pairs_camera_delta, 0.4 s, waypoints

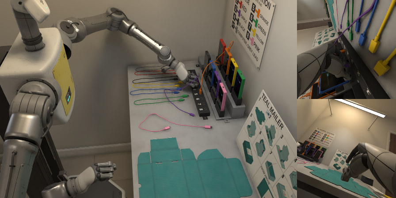R -135 281 1114, 83 7 56, 44 -70 -56, 9, tips 17 33 122, 18 68 124, 7 47 81, -11 44 71. L 273 -96 1599, 88 27 40, -12 -68 72, 3, tips 18 -38 122, 19 -64 124, 7 -49 67, -11 -47 60. Base. Camera 1025, -4 -76 -65

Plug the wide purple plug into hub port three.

R: position x=+0 y=+0 z=+0 thumb thumb_x=+0 thumb_y=+0 thumb_z=+0 index index_x=+0 index_y=+0 index_z=+0 middle middle_x=+0 middle_y=+0 middle_z=+0 ring ring_x=+0 ring_y=+0 ring_z=+0 | L: position x=+0 y=+4 z=+4 rotation rx=+0.0 ry=+0.1 rz=-0.1 grip=-3 thumb thumb_x=+2 thumb_y=-18 thumb_z=-7 index index_x=+4 index_y=+18 index_z=-9 middle middle_x=+0 middle_y=+0 middle_z=-1 ring ring_x=+0 ring_y=+0 ring_z=+0 | base forward=+0 left=+0 turn_left=+0.0
